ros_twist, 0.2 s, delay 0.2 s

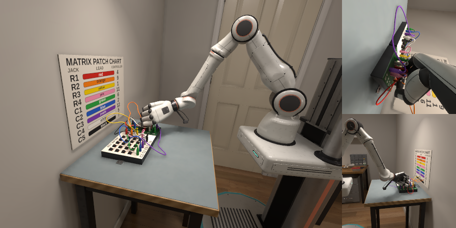R 718 -122 55, 81 -30 -50, 37 93 4, 0, tips 21 53 156, 26 77 159, 9 64 88, -14 62 79, -32 60 72. Base. Camera 556 677 413, 0 -94 -34, -100 -3 9

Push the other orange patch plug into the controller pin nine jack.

twist: {linear: {x: -0.008, y: 0.003, z: -0.032}, angular: {x: 0.00, y: 0.00, z: 0.00}}
gripper: {position: 0.000}
thumb: {thumb_x: 0.000, thumb_y: 0.000, thumb_z: 0.000}
index: {index_x: 0.000, index_y: 0.000, index_z: 0.000}
middle: {middle_x: 0.000, middle_y: 0.000, middle_z: 0.000}
ring: {ring_x: 0.000, ring_y: 0.000, ring_z: 0.000}
little: {little_x: 0.000, little_y: 0.000, little_z: 0.000}
cmd_vel: {linear: {x: 0.000, y: 0.000}, angular: {z: 0.00}}
